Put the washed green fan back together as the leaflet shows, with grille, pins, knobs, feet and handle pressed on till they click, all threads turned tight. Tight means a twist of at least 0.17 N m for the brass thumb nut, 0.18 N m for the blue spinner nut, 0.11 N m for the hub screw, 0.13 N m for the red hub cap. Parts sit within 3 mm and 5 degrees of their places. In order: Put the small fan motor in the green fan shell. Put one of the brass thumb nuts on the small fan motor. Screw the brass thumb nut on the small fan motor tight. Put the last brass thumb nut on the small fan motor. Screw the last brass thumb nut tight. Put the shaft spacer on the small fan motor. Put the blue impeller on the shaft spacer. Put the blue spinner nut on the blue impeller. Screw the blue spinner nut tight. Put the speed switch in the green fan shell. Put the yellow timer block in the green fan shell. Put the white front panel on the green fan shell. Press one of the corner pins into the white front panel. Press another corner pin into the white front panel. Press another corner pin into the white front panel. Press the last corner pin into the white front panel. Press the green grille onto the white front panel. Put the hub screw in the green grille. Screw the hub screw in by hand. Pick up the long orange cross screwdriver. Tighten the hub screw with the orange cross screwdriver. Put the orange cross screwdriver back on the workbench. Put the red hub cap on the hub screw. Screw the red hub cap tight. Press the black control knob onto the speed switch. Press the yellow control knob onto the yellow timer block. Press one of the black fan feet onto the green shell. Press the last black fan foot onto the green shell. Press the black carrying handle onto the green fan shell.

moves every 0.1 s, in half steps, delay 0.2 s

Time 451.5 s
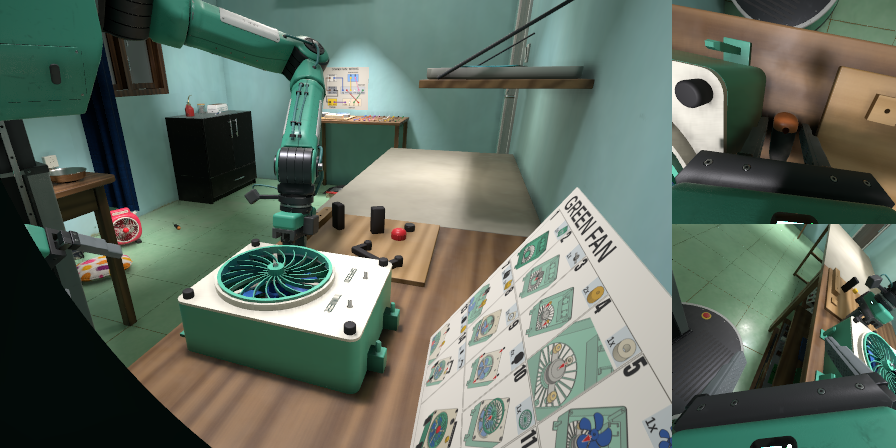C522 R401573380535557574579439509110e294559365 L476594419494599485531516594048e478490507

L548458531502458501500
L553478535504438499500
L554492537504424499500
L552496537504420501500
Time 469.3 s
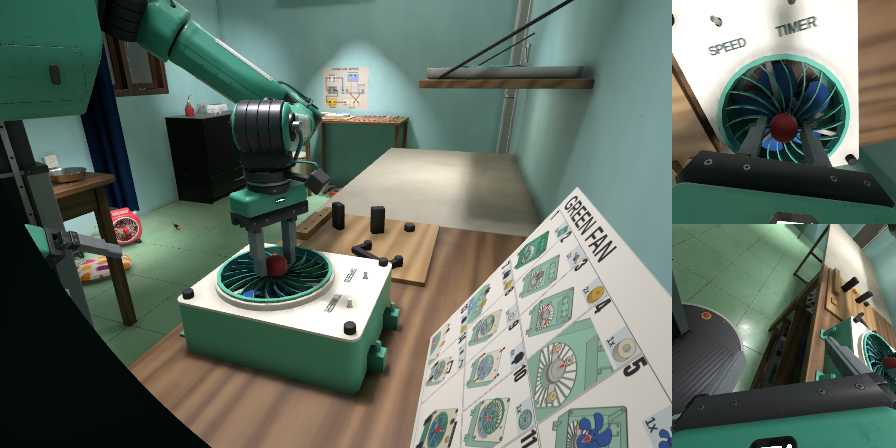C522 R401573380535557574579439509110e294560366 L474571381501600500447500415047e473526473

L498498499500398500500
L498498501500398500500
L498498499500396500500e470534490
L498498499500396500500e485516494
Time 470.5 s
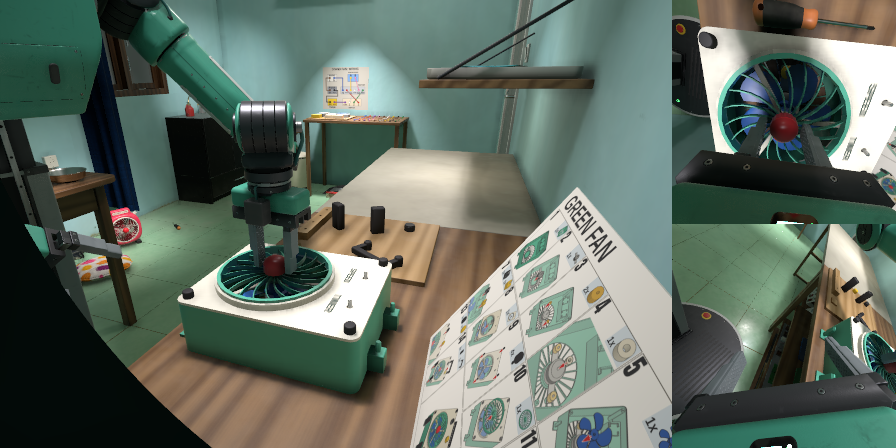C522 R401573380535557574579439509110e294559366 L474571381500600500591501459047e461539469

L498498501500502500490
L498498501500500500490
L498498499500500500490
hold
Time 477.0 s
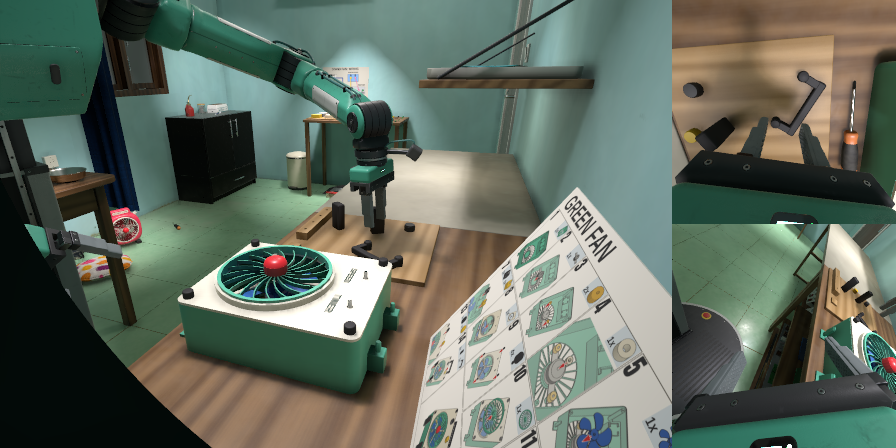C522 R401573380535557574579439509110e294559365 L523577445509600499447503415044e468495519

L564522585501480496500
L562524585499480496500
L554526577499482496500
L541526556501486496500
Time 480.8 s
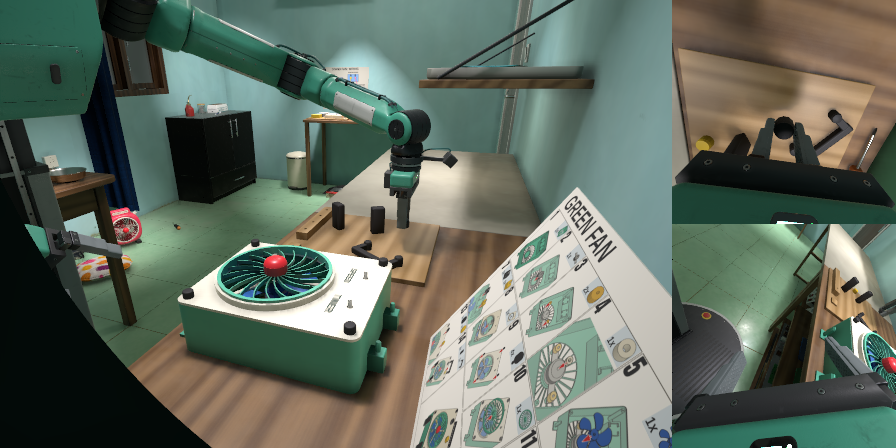C522 R401573380535557574579439509110e294559365 L534579443500600500467501406026e473501508

L461480405
L461478405
L459478404e519516443
L461478405
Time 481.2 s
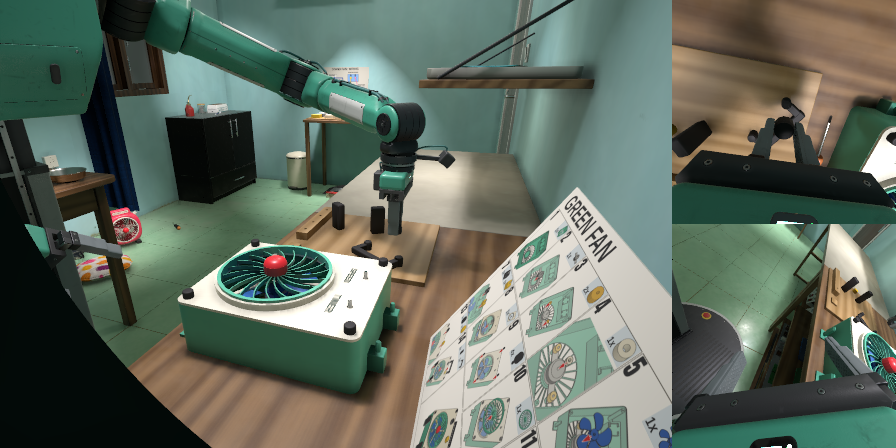C522 R401573380535557574579439509110e293559365 L527575423500600500467500406026e477506498

L461478405
L459478404
L461478405
L461480407
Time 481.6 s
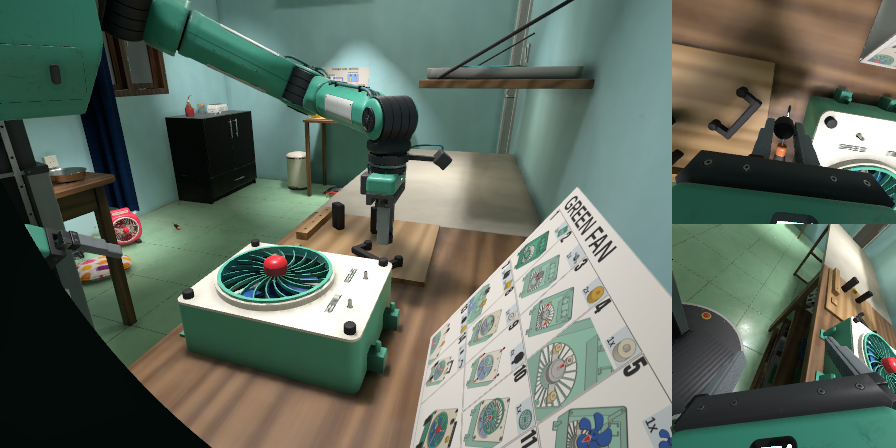C522 R401573380535557574579439509110e293559366 L519571403500600500467500406026e480509484

L462486411
L470500432
L482516460e502508463
L492514483
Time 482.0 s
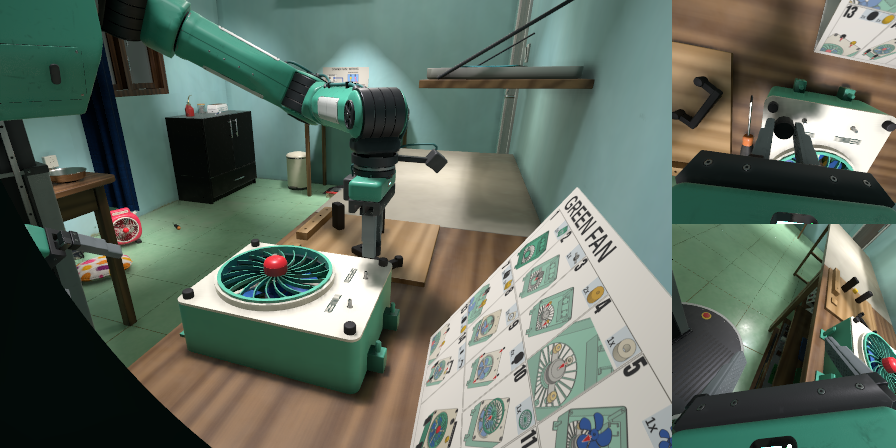C522 R401573380535557574579439509110e293559366 L511567383500600500467500406026e482513470

L496504493
hold
L496500499
hold
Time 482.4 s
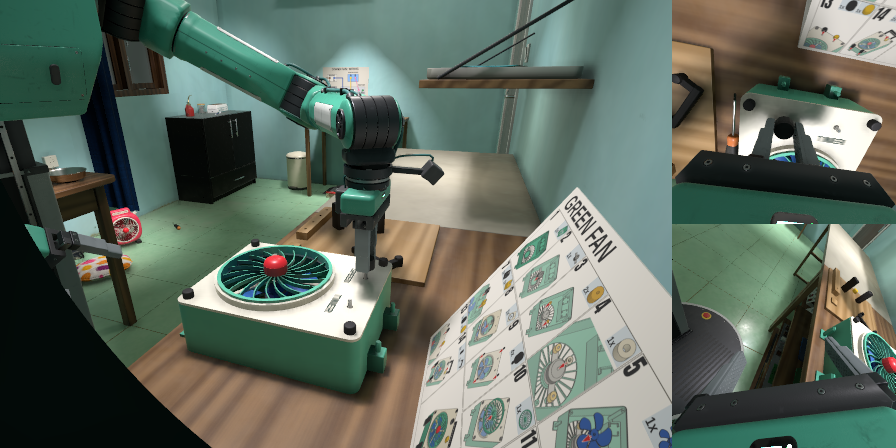C522 R401573380535557574579439509110e293560366 L510570379500600500467500406026e482513468

hold
hold
L499500502
L499504502502500501500
L499506502
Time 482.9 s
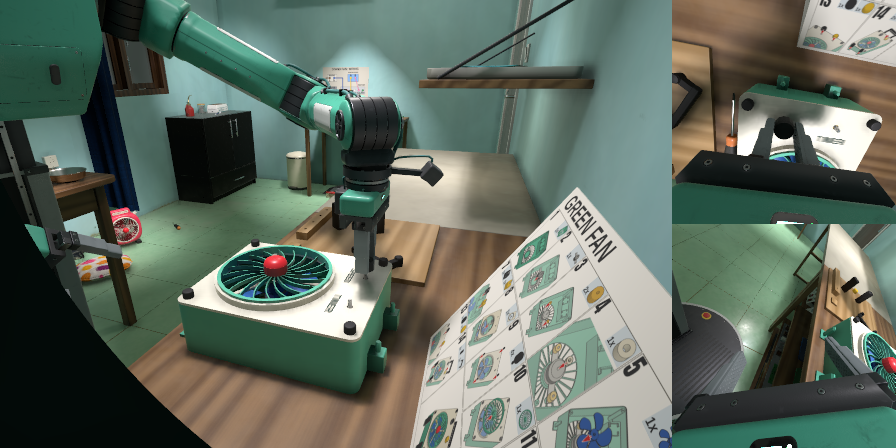C522 R401573380535557574579439509110e293560366 L510570379500600500467500406026e482513468

L498506499
L498508499
L498508499
L498508499
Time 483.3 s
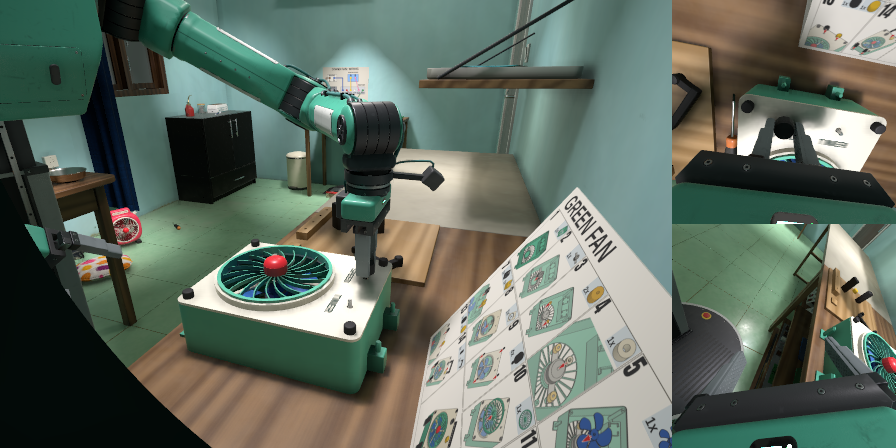C522 R401573380535557574579439509110e294560366 L510572380500600501467501406026e482514467

L498508499
L498508499
L498508501
L498510501
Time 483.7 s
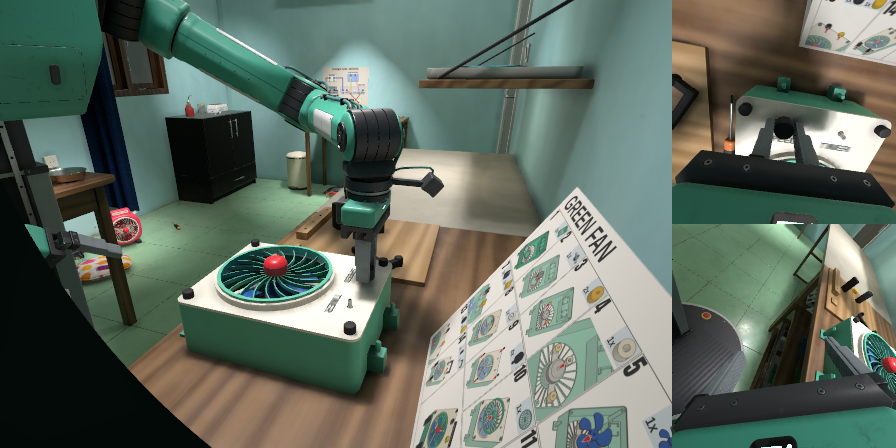C522 R401573380535557574579439509110e294560366 L510574379500600501467501406026e481515467

L498516501
hold
L500516500
hold
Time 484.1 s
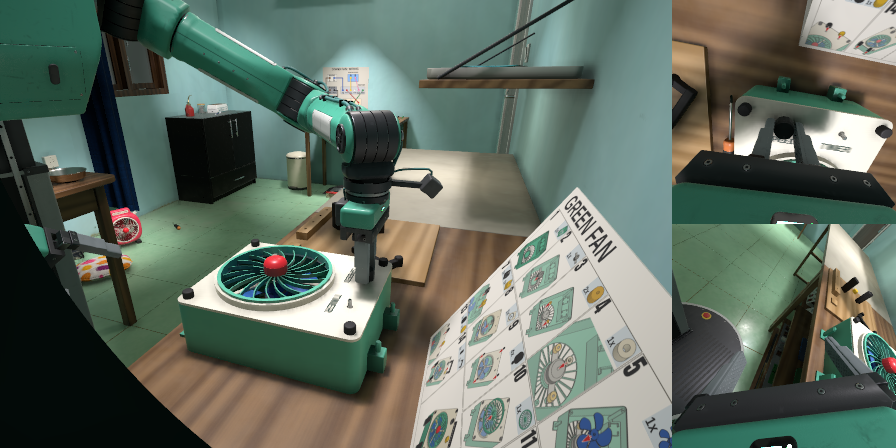C522 R400573380535557574579439509110e294560365 L510575380500600501467501406026e481515467

L500500500500500500500
hold
hold
hold
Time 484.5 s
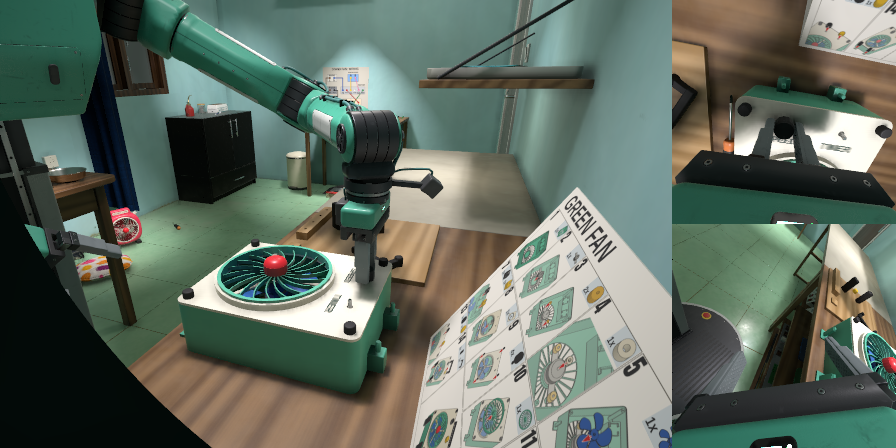C522 R401573380535557574579439509110e294560365 L510575379499600501467501406026e481515467

hold
hold
L498498499500500500500
hold
hold
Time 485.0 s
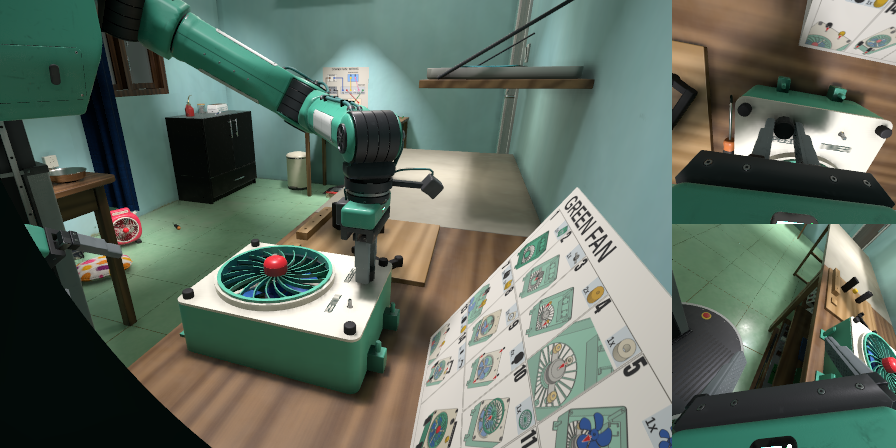C522 R401573380535557574579439509110e294560366 L510575379499600501467501406026e481515467

hold
L498498499500500500511
hold
hold
hold
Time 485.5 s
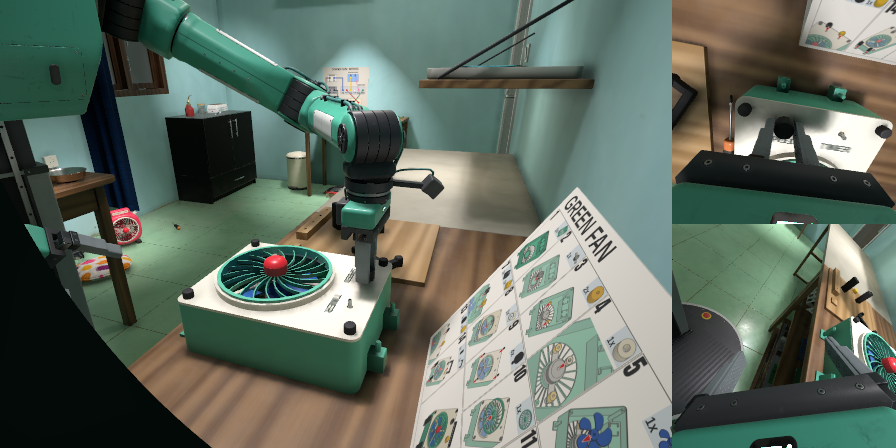C522 R401573380535557574579439509110e294560366 L510575379499600501467501406037e481515467

hold
L498486501501500498500
L499470504501500498507
L502454523
L506448555
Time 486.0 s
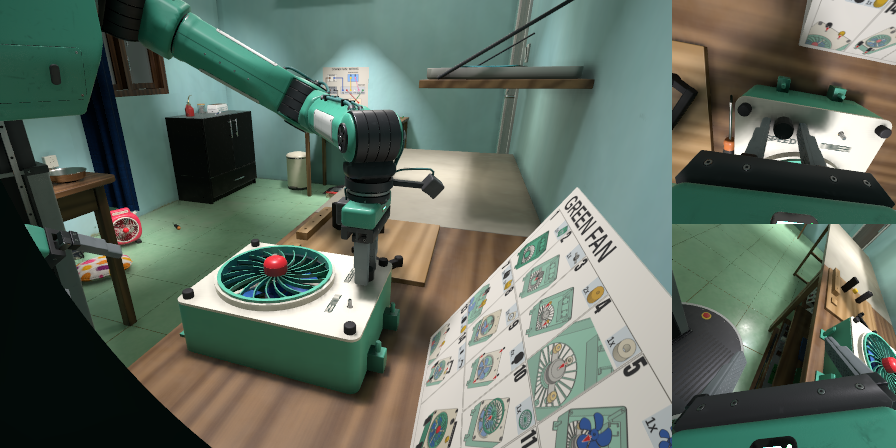C522 R401573380535557574579439509110e293560366 L510573380500600501466501406037e481514467

L511462584
L514486601
L515502607500500500500
L515506607
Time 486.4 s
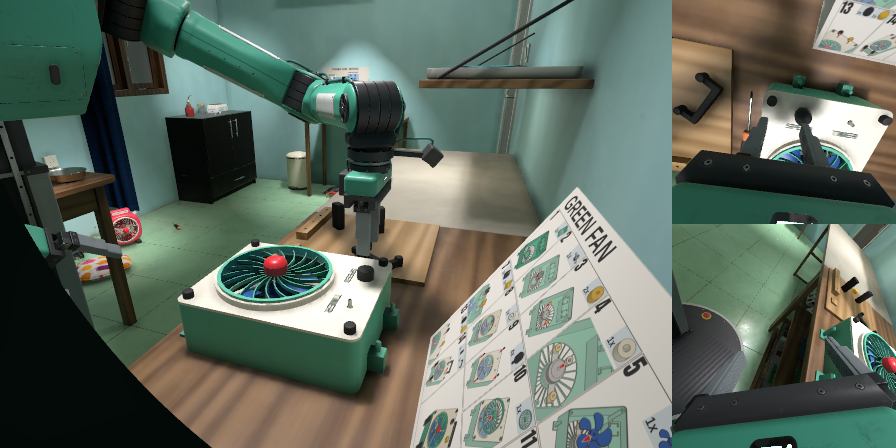C522 R401573380535557575579439509110e293560366 L512565393500600501467501406044e481509482

L513506607e481468588
L513506605e478464583
L513506605e475462580
L515506607
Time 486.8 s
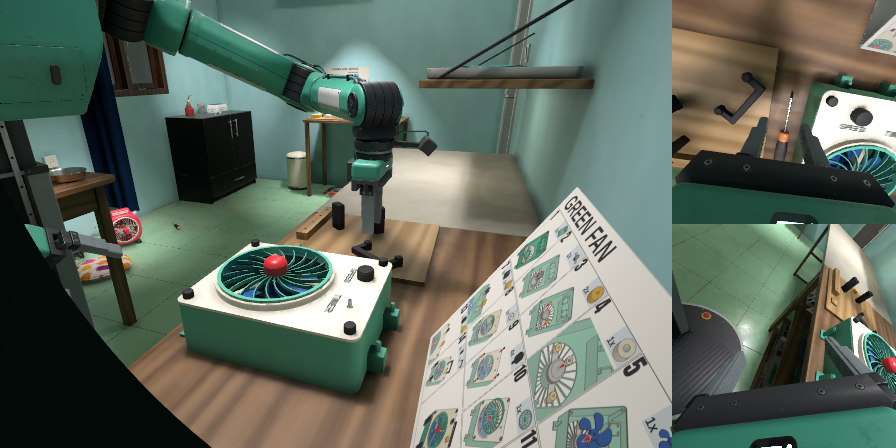C522 R401573380535557574579439509110e294560366 L516567418500600501467501406044e476503502

L515506607
L515506607
L513506605
L513506605499498498500
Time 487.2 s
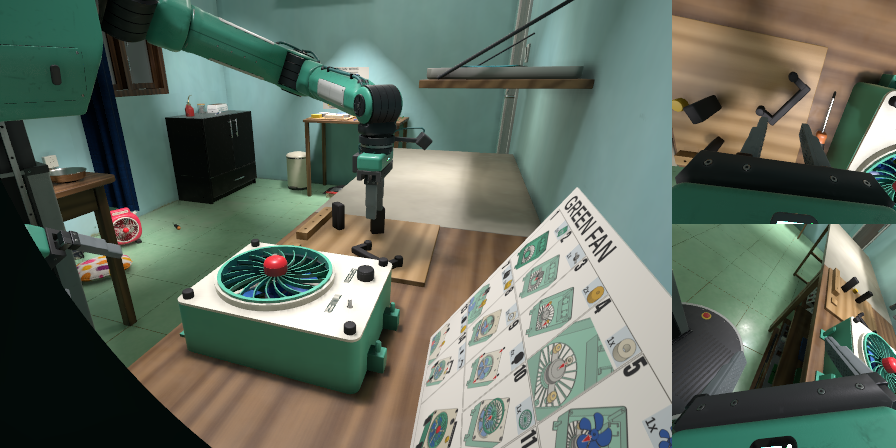C522 R401573380535557574579439509110e294560365 L519568439500600501467501406044e470494517

L513506607
L515504607500500500500
L515504606
L515506606
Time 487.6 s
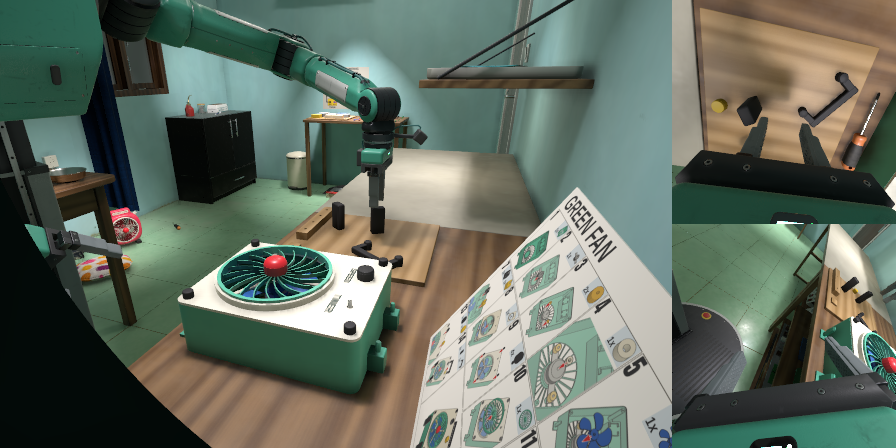C522 R401573380535557574579439509110e294560365 L522570462501600500467500406044e463484529

L513522599
L510544587
L507558560
L503558528
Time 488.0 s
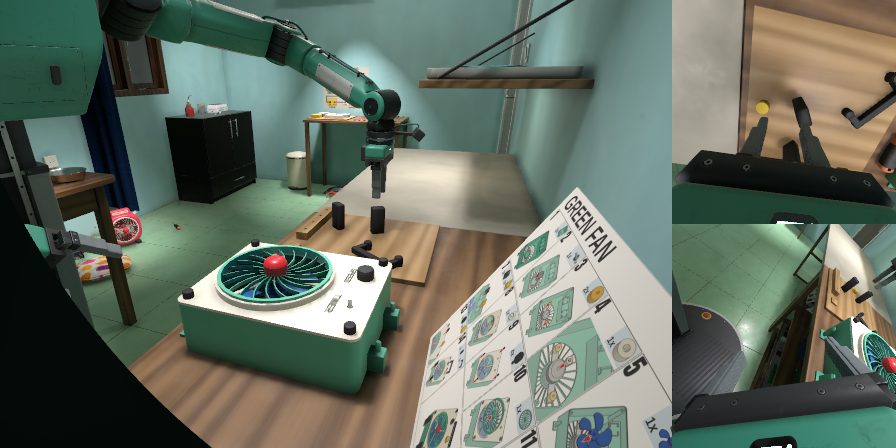C522 R401573380535557574579439509110e294560365 L526574483500600500467500406044e459477534

L498544506
L498520501
hold
hold
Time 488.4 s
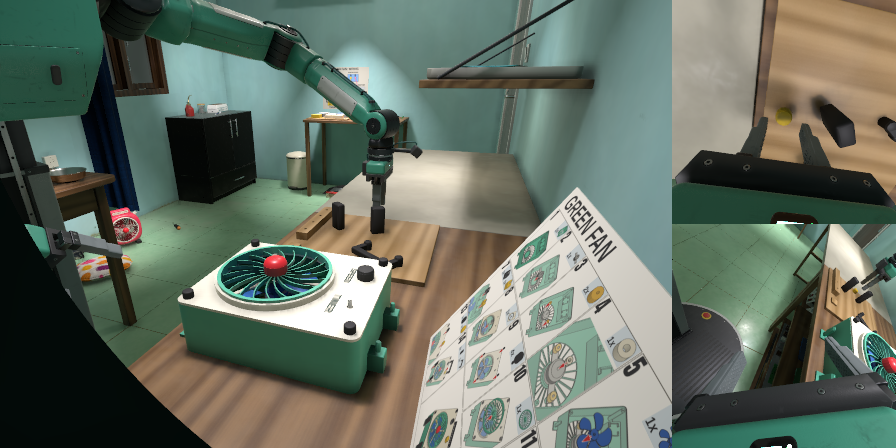C522 R401573380535557574579439509110e294560365 L527585489500600500467500406044e460482532

hold
L498498499
hold
L496504499
L494512498
L494522498
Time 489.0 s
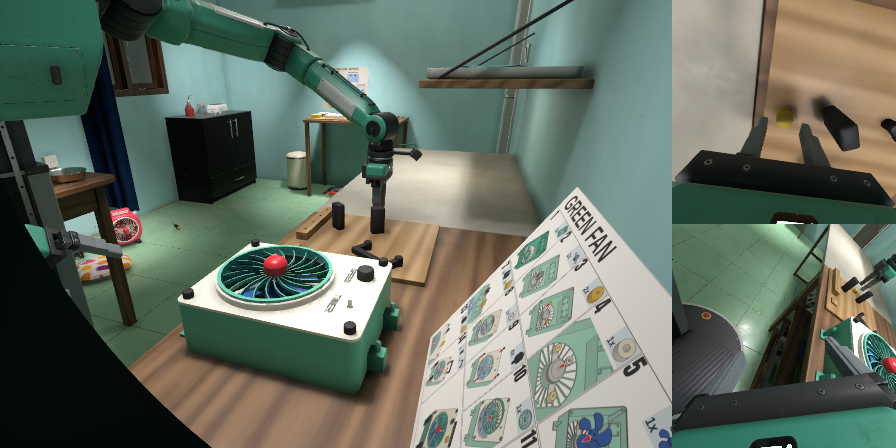C522 R401573380535557574579439509110e294560365 L527585489500600500467500406044e460482532

L496530499
L498530499498500499500
L498522499
L498510499
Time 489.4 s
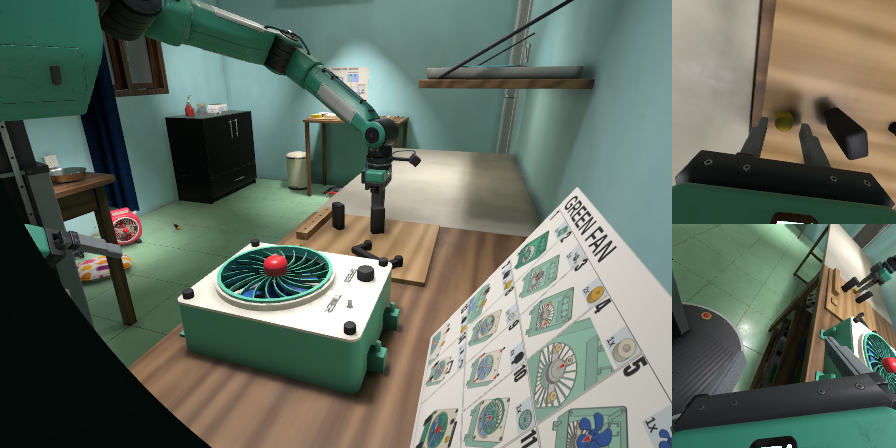C522 R401573380535557574579439509110e294560365 L526591489500600500467500406044e460486531

hold
L498498499
L498498499500500500460
L498498499500500500460
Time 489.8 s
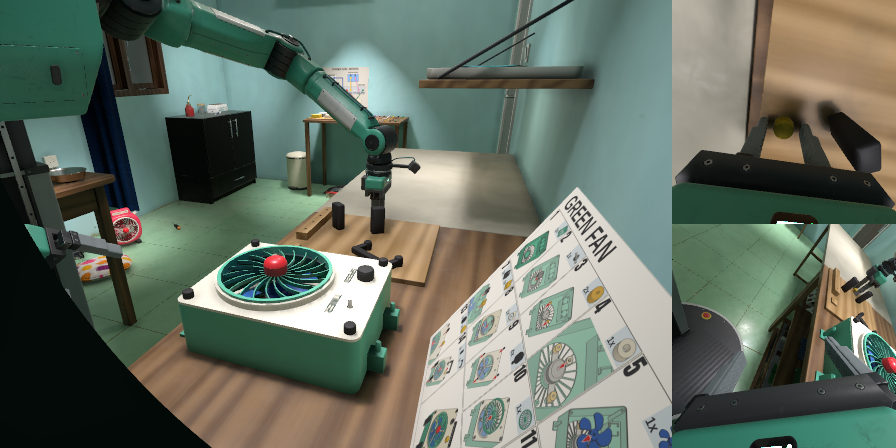C522 R401573380535557574579439509110e294560365 L526594489500600500467500406044e460487530

L498498499500498500464
hold
hold
hold
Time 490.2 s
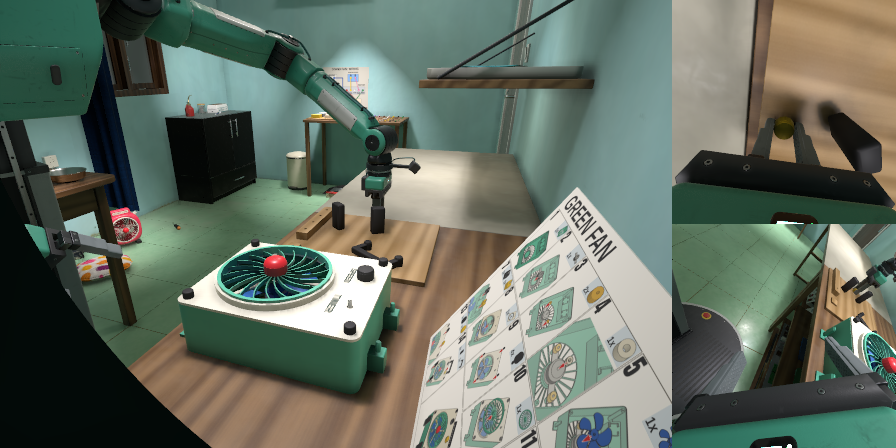C522 R401573380535557574579439509110e294560365 L526594489500600500468500405027e461487530

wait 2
L498476499
L496452499
L497422497
L496406491
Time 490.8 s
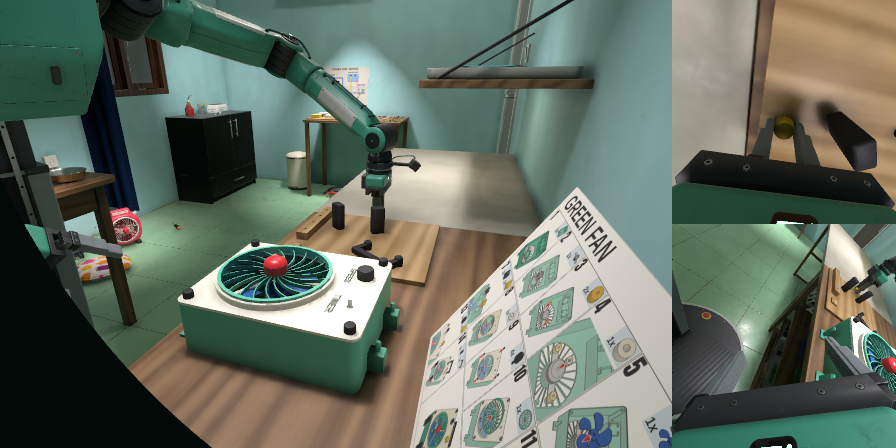C522 R401573380535557574579439509110e294560365 L526589489500600500468500405027e460484532

L493408465
L485428434500502500500
L481458410
L480482397e524538471
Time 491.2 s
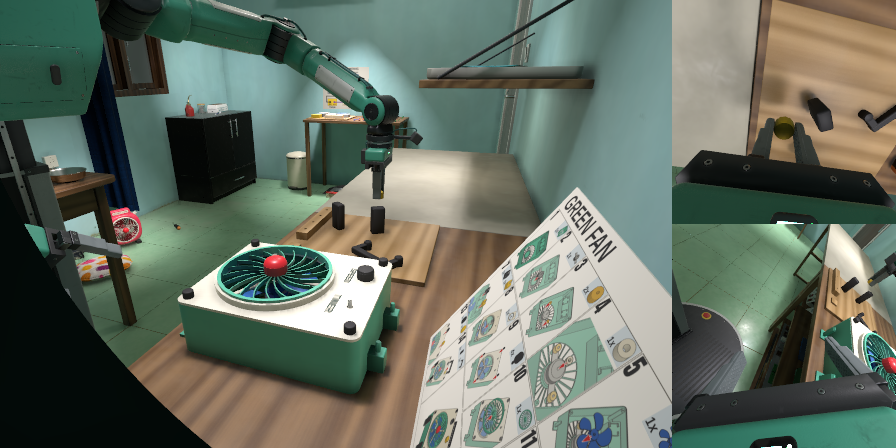C522 R401573380535557574579439509110e294560365 L525572482501600500467500406027e459476534

L479494391e528546464
L480494389
L477494391
L477494391
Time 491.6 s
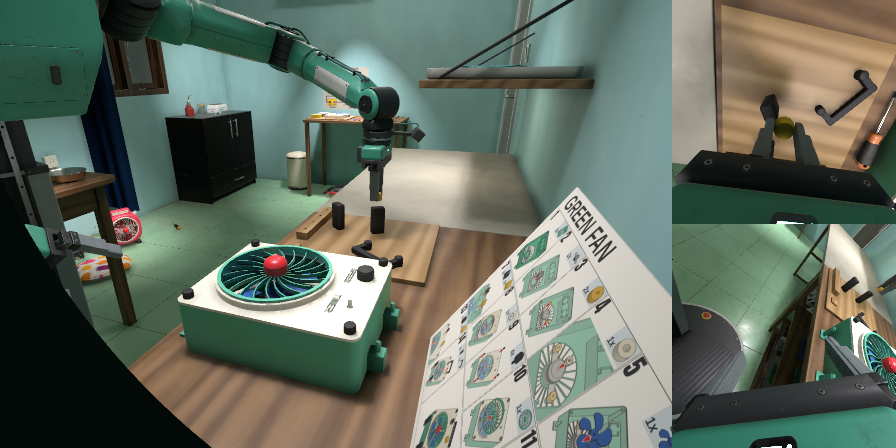C522 R401573380535557574579439509110e294560365 L521569459500600500467500406027e464485527

L477494391
L477496391
L477494391
L477494391
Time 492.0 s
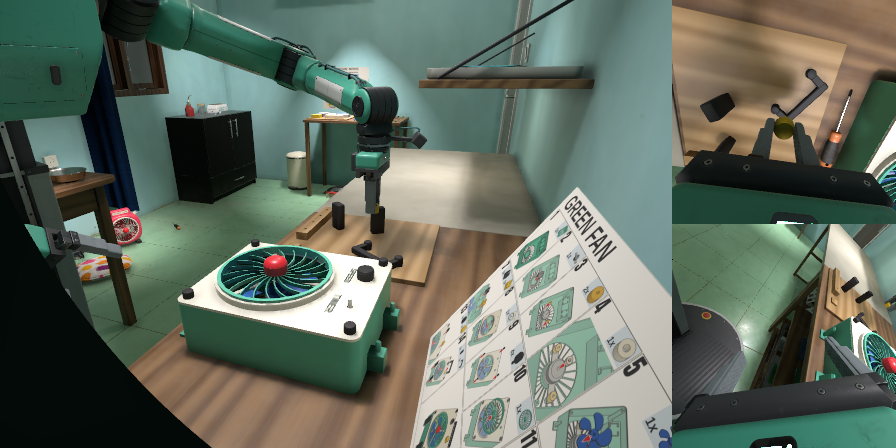C522 R401573380535557574579439509110e294560365 L517569436500600500467500406027e471497515

L477494392e530538419
L477494391e529534415
L479494391
L477494391
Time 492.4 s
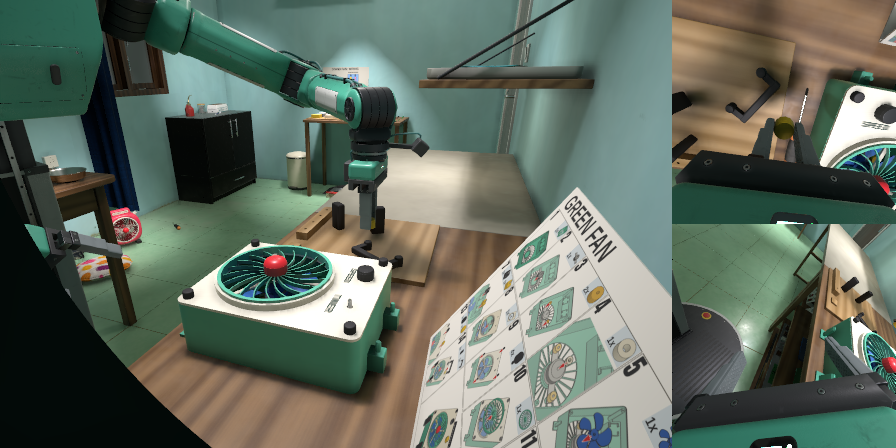C522 R401573380535557574579439509110e294560365 L512568410500600500467500406027e477506498

L477494392
L477494392
L479494391
L477494391
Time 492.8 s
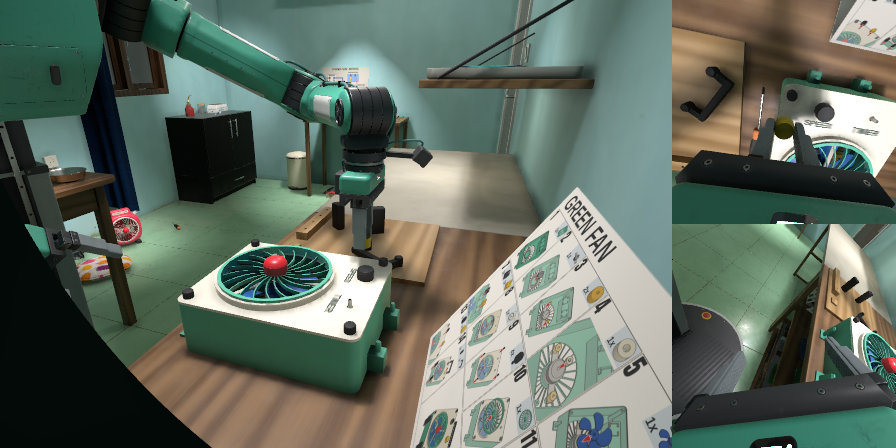C522 R401573380535557574579439509110e294560366 L509567389500600500467500406027e481512478

L477494391e505506396
L478498397
L483510423
L490524454
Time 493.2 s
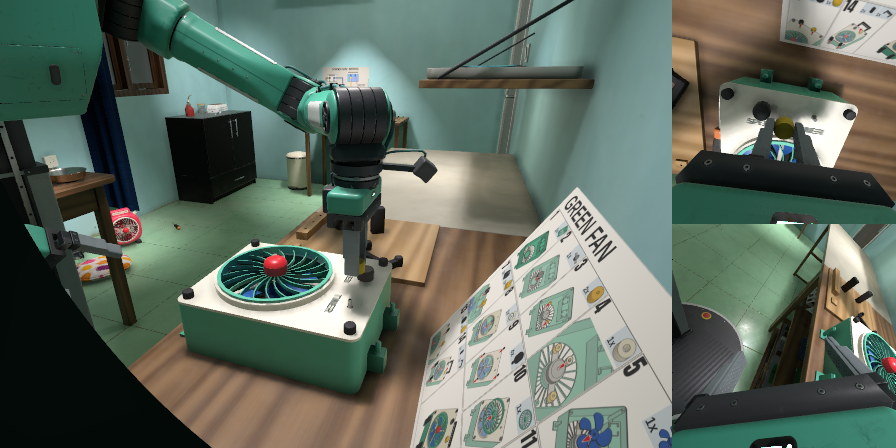C522 R401573380535557574579439509110e293559366 L505567366500600500467500406027e482514456

L495520480
L498506493
L498500499
L498498499
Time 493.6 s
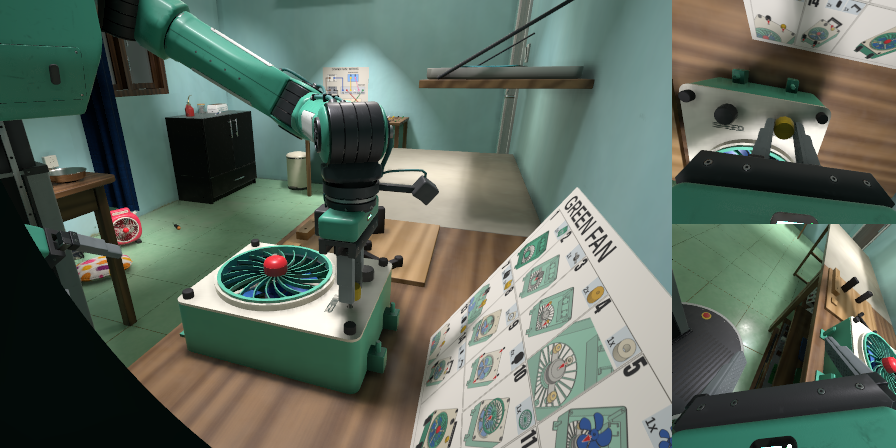C522 R401573380535557574579439509110e293559366 L504571360501600500467500406027e480516450

hold
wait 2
L498502499
L496504499502500501500
L496508501
